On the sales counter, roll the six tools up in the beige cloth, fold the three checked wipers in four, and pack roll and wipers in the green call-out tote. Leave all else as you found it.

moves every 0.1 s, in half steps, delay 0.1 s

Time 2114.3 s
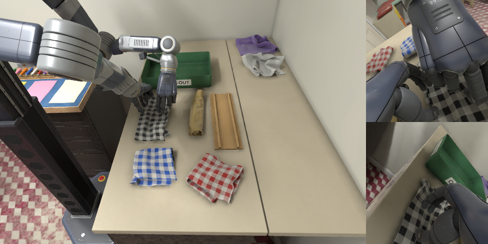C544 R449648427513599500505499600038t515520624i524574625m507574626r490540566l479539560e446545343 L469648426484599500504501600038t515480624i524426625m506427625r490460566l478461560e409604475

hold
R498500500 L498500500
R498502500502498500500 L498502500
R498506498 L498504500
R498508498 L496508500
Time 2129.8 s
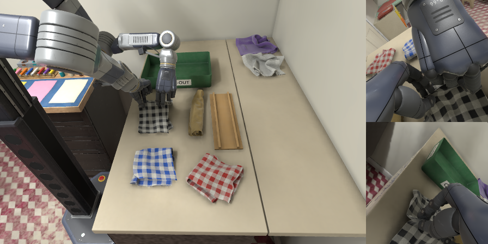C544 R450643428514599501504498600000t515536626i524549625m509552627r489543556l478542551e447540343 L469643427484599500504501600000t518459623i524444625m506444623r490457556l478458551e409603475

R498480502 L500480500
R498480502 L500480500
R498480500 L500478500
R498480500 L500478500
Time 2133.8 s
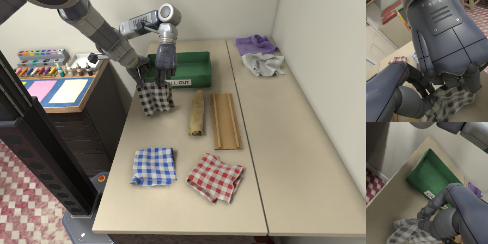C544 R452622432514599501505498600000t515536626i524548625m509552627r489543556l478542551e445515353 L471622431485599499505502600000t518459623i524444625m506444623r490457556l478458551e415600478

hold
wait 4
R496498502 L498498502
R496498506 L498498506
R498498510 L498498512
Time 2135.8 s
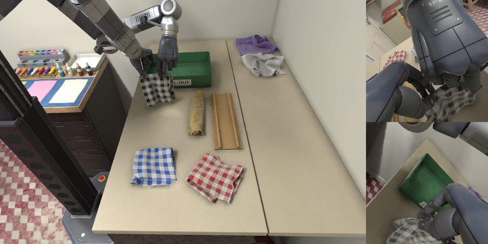C544 R453622447514599501504499600000t515536626i524548625m509552627r489543556l478542551e444512372 L472622446485599499505502600000t518459623i524444625m506444623r490457556l478458551e414599482

R497504514 L497504514
R497504514 L497504514
R498504512 L497504514
R498504510 L500504512
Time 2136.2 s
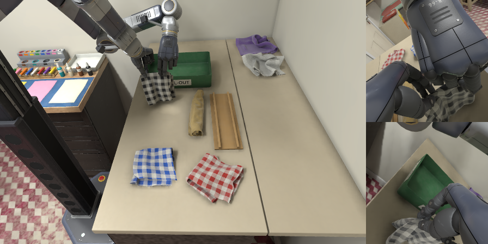C544 R453623451514599501504499600000t515536626i524548625m509552627r489543556l478542551e443512375 L472623450485599499505502600000t518459623i524444625m506444623r490457556l478458551e414599483

R496504508 L500504508502500500500
R496506500502500500500 L498504502
R496508494 L498506496504500500500
R496510490504500500500 L498510490
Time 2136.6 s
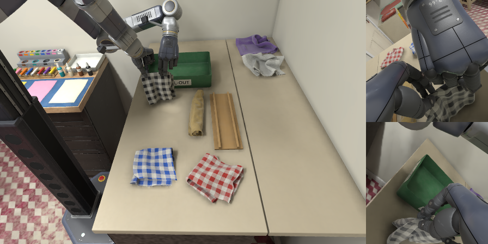C544 R453625452514599501504498600000t515536626i524548625m509552627r489543556l478542551e443514377 L472625452484599500504501600000t518459623i524444625m506444623r490457556l478458551e414599483

R496512488506500498500 L497510486504500498500
R495512484 L497510484504502498500
R497510484504498500500 L497510484504502500500
R497510486504498500500 L497510486504500500500
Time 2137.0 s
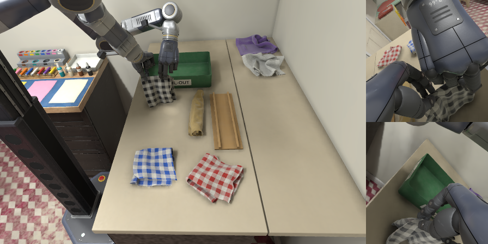C544 R453627450514599504504495600000t515536626i524548625m509552627r489543556l478542551e447522367 L472627449485599503505498600000t518459623i524444625m506444623r490457556l478458551e413600483

R495512486504500500500 L497510486504500498500
R495512484504500500500 L497510486504500498500
R497510482504500498500 L497510484504500500500
R497510480504500498500 L497510480504502500500
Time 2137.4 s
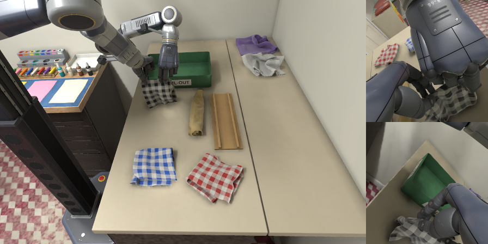C544 R453630447514599507503492600000t515536626i524548625m509552627r489543556l478542551e448528360 L472630446485599506505495600000t518459623i524444625m506444623r490457556l478458551e413600481

R497512480504500500500 L497510480504502500500
R497512480504500500500 L497510482504500500500
R495510482506498498500 L497512482504500500500
R495512482 L497512480504500500500
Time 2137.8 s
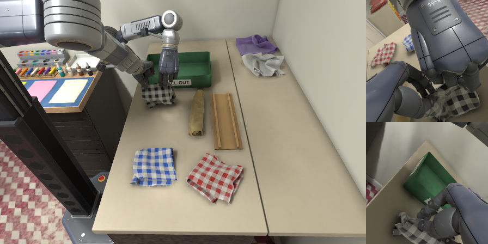C544 R453633443515598511503489599000t515536626i524548625m509552627r489543556l478542551e448535352 L472633442485598509506491599000t517459623i524444625m506445623r490457556l478458551e413601480

R495512480504500500500 L497510480504500500500
R497510480504500500500 L497510482504500500500
R497510482504500500500 L497510482504502500500
R495512482504500498500 L497510482504502500500
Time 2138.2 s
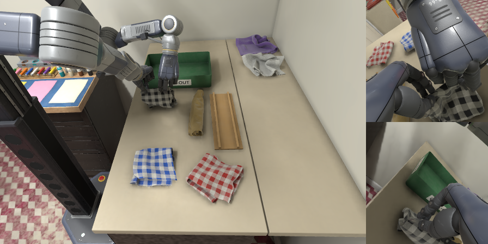C544 R452635439515598514502486599000t515536626i524548625m509552627r489543556l478542551e447541345 L471635438484598513506488599000t517459623i524444625m506445623r490457556l478458551e414601478

R495512482504500498500 L499510482504500500500
R497510484504498500500 L499508482504500500500
R497508486504498500500 L497506486
R496506490 L496504492502500498500
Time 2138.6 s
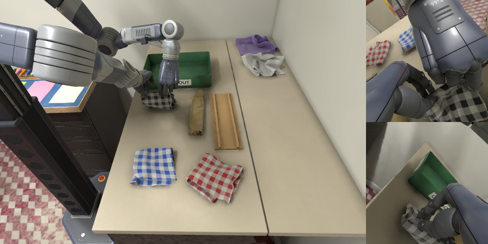C544 R452638435515597517501482598000t515536626i524548625m509552627r489543556l478542551e445546339 L471638434484597516507485599000t518459623i524444625m506445623r490457556l478458551e415600477

R496502494 L498504494
hold
L498498500500500500500
R498500500
hold
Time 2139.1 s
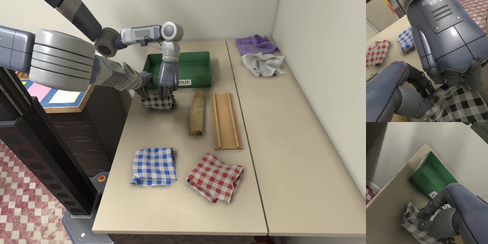C544 R452638434515597518501482598000t515536626i524548625m509552627r489543556l478542551e444547337 L471638433484597516507485599000t518459623i524444625m506445623r490457556l478458551e415600476

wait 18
R496500498 L498500498502500500500
R496502496502500500500 L498502496
R496504492 L498504492
R496506488502500498500 L498506488502500500500
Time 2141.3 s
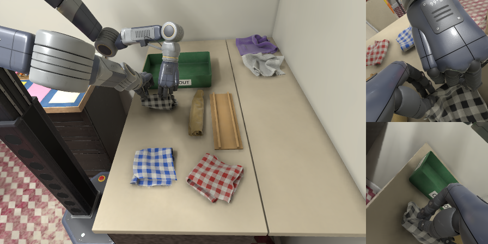C544 R452639434515597518502481598000t514536626i524548625m509552627r489543556l478542551e444547337 L471639433484597517507484598000t518459623i524444625m506445623r490457556l478458551e415600476

R495508486504500498500 L497508484504502500500
R495510484504500500500 L497508484504502500500
R497510482504500500500 L499508484504500500500
R497510484 L499508484
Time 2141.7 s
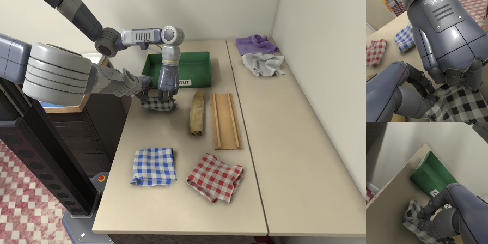C544 R452641430516597521501479598000t514536626i524548625m509552627r489543556l478542551e441551331 L471641430484597520508481598000t518459623i524444625m506445623r490457556l478458551e416600474

R497510484504500500500 L499508484502500500500
R497510484504500500500 L497510484504500500500
R495510484504498498500 L497510482504502500500e512492498
R495510484504498498500 L499508484504502500500
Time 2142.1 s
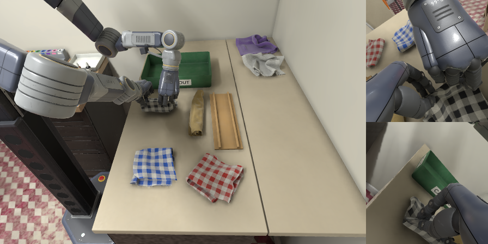C544 R452643427516596524501476597000t514536626i524548625m509552627r489543556l478542551e439554328 L471643426483596522508479597000t517459623i524444625m506445623r490457556l478458551e418599473

R497510484504500500500 L499508486504500500500
R497510484504500500500 L499508484
R497510484 L499508484504500498500
R495510484502500500500 L497508484
